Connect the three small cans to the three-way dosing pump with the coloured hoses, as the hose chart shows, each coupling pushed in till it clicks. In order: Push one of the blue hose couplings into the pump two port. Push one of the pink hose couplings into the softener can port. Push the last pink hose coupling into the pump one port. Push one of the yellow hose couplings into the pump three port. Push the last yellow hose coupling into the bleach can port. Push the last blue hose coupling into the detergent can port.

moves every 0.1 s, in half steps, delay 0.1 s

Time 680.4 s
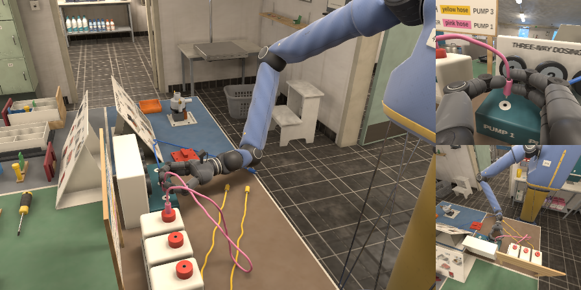C529 R453657476412500453453495588006t500485657i515511661m485515660e559592597

R506514498
R504512499
R504510499
R504508499
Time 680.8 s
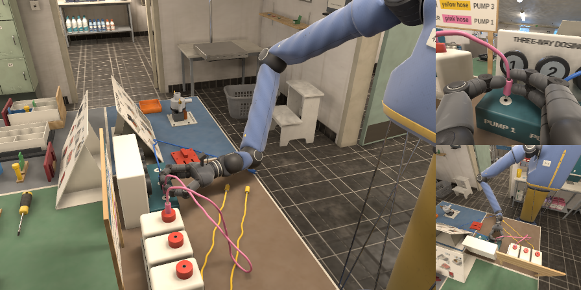C529 R453661476412500453453495588006t500485657i515511661m485515660e560593596

R502508499
R502506499
R504504499
hold
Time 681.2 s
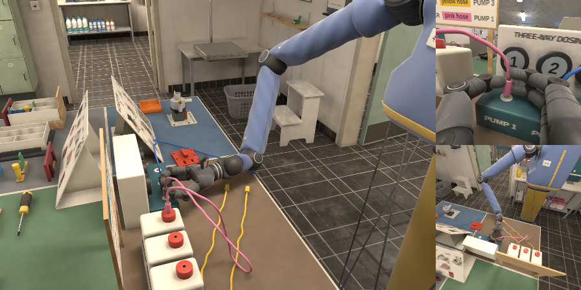C529 R453663476412500453453495588006t500485657i515511661m485515660e560595595

R502500499
hold
hold
R504506500
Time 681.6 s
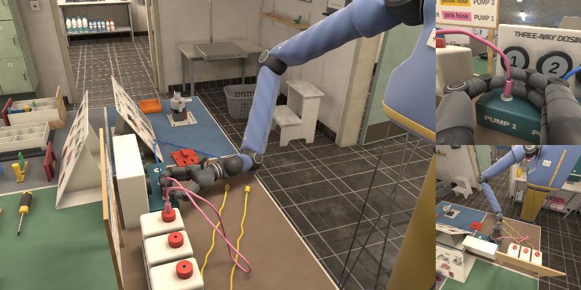C529 R453663476412500453453495588006t500485657i515511661m485515660e560595595

R504514500
R504518499
R504518500
R504520500
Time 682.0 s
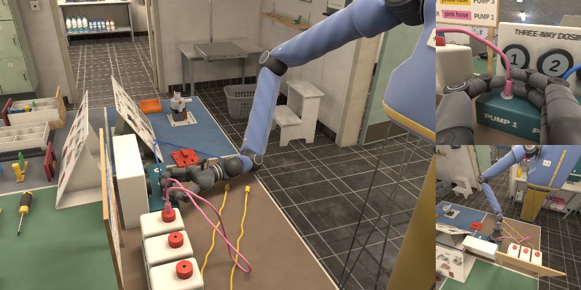C529 R453664476412500453453495588006t500485657i515511661m485515660e560596594

R504518500
R504514500
hold
R504508500
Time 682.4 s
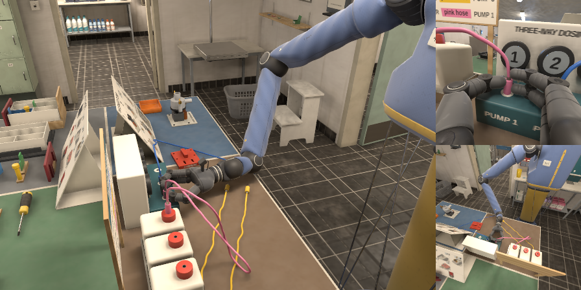C529 R453665476412500453453495588006t500485657i515511661m485515660e560597594

R504504500
R504502499e497500497
R504500499e495498498
hold
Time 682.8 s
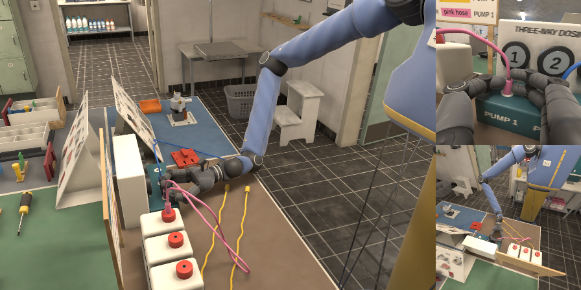C529 R453665476412501453453495588006t500485657i515511661m485515660e560596594

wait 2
Rt500514492i500486491m500487493
Rt500503497i500498495m500497496
Rt500491500i500511498m500508499
Rt500487502i500513499m500512500
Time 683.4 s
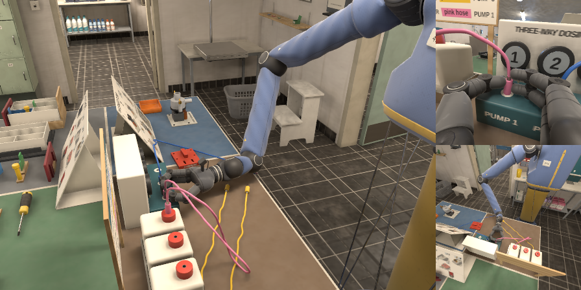C529 R453665476412501453453495588008t500484657i515513660m485516660e560596594

Rt500486503i500515500m500512501
Rt500493502i500509501m500507501
Rt500498500i500504500m500502500
R502496499
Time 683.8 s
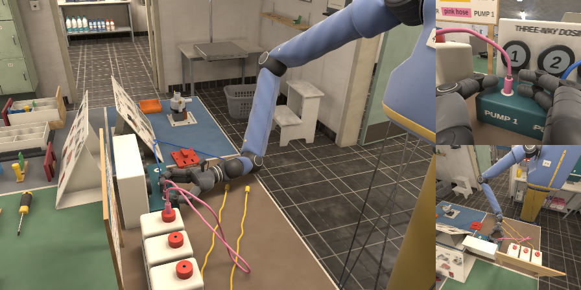C529 R453666476412501453453495588035t500471659i515528660m485528660e560596594

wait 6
R509494501
R518492508
R531488516
R547482523
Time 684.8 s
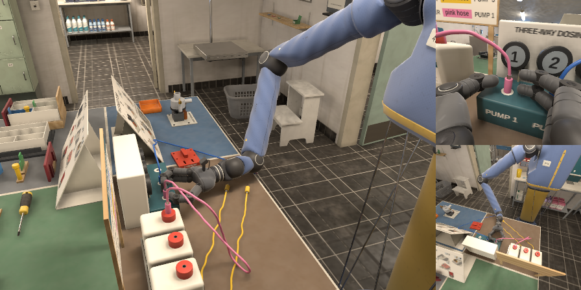C529 R455665477412501453453495588035t500471659i515528660m485528660e561595595

R555476527502496499500
R555472529506490493500e517442553
R550472526512484487500
R540472522517478481500
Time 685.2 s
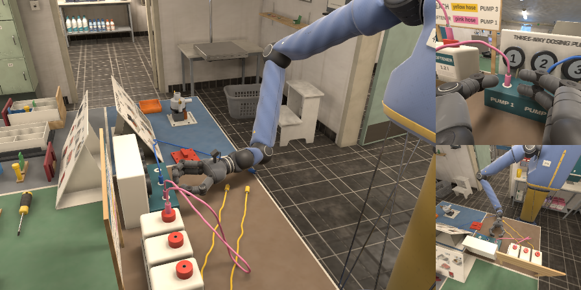C529 R465661483413504450450494587035t500471659i515528660m485528660e565588604

R537476519521476477500
R537478520527476475500
R539480520529474474500
R538482522532474476500
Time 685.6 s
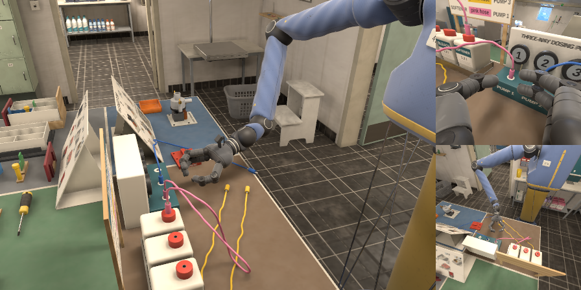C529 R474657487423525441437491577034t500471659i515528660m485528660e569567617

R538482522533476475500
R539484520534478477500
R539486520534476477500
R537488520537476478500
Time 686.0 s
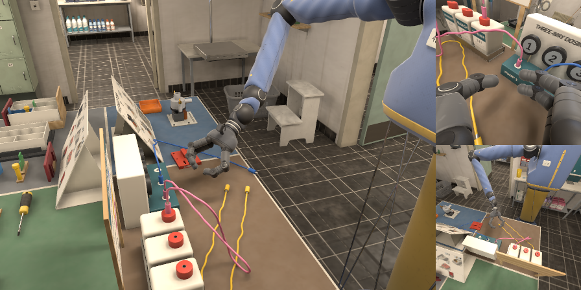C529 R482655492440550438424486563034t500471659i515528660m485528660e575549626

R535490521537476480500
R537494519537474480500
R535496519539476479500
R534500517539476479500
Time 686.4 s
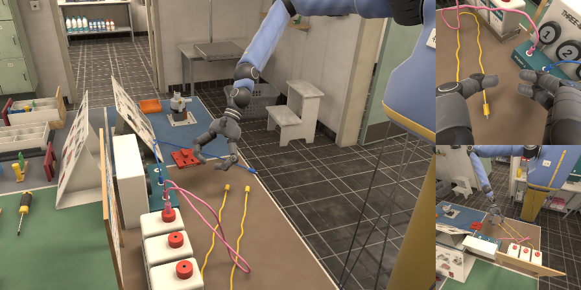C529 R491654496458573445412484545034t500471659i515528660m485528660e575541627

R533504515540474481500e447496471
R533508515540474481500
R528510513541476483500
R528518511541476483500
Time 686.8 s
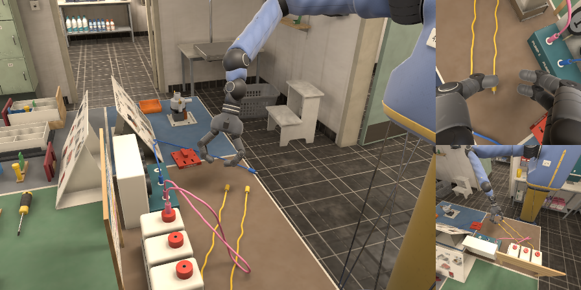C529 R499656501477589462404486524034t500471659i515528660m485528660e566540623

R524524508540480481500
R521528505541492479500
R513532501538500482500
R508532499529502487500
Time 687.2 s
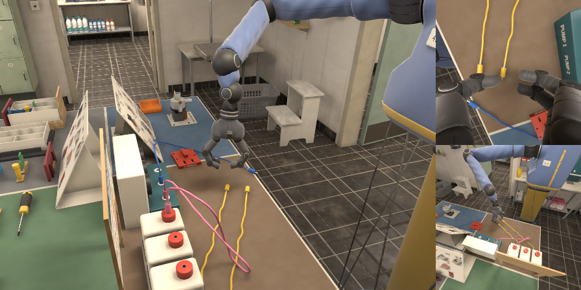C529 R505662504494599485401495509034t500471659i515528660m485528660e550545610

R506528500521500492500
R504520500
R504510499
R504504499
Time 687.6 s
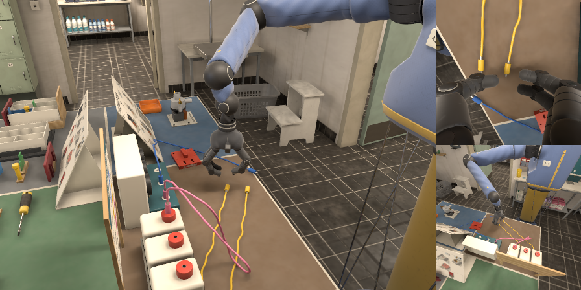C529 R506668504500600499400500509035t500471659i515528660m485528660e540549601

R501500497
hold
R501498497500502500500
hold
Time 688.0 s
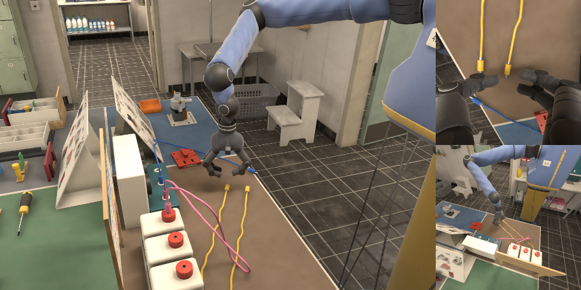C529 R506669504500600500400500509035t500471659i515528660m485528660e539550600

R502496499500500500500
R501502497t500502500
R502516495t500507498i500496499m500496499
R503530490t500504500i500497500m500497500e495512491
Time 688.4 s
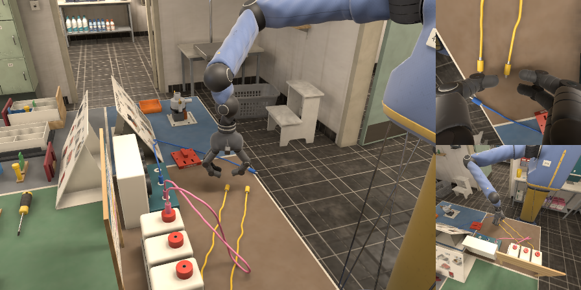C529 R506670504500600500400500510034t500471659i515528660m485528660e539550600

R502540489t500504498i500497499m500497499e493516488
R500544489t500509496i500492497m500492497e493518488
R501542491t500499500i500499500m500499500e498524490
R504536494t500504499i500495499m500495499e502524493
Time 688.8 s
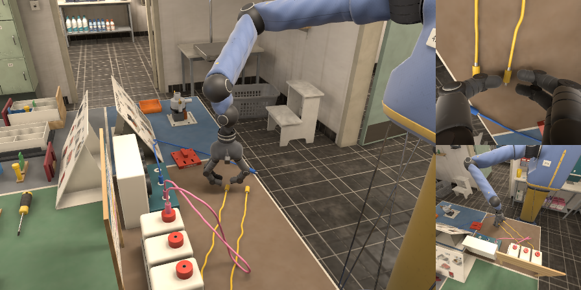C529 R505678502500600500400500510022t500479656i515523658m485523659e537553596

R503532497t500495503i500502502m500502502e500514496
R501524497e501510497
R503514497
R503508497
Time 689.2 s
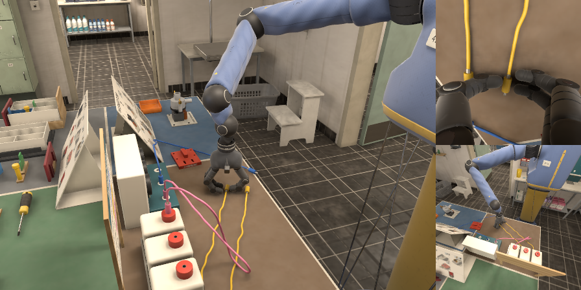C529 R505686502500600500400500510022t500477658i515522659m485522659e537557595

hold
Ri500501501
Rm500501501
hold
Rt500505501i500496501m500496501
hold
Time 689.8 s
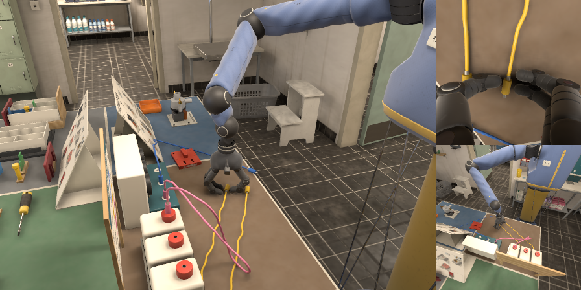C529 R505687502500600500400500510024t500476658i515522659m485522659e537557595

Ri500496501m500496501
Rt500503501i500496501m500496501
Ri500496501m500496501
Rt500503500i500495500m500496500
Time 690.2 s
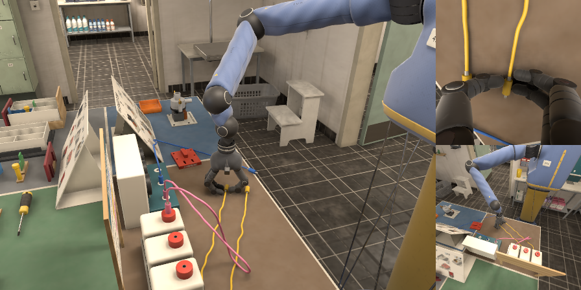C529 R505687501500600500400500510014t500481658i515518660m485518660e537557595

Rt500498500i500495500m500500501
Ri500495500m500501500
Ri500495500
hold
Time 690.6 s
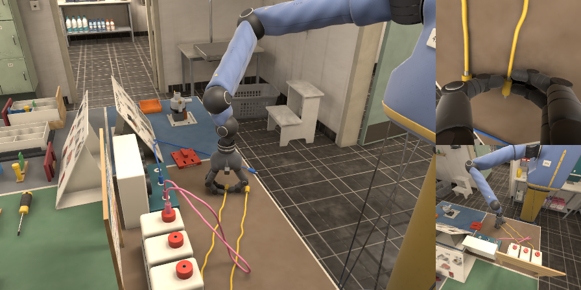C529 R505687501500600500400500510011t500481658i515513660m485515659e537557595

Ri500496501
Ri500496501
Ri500496501
Rt500504499i500498499m500498500
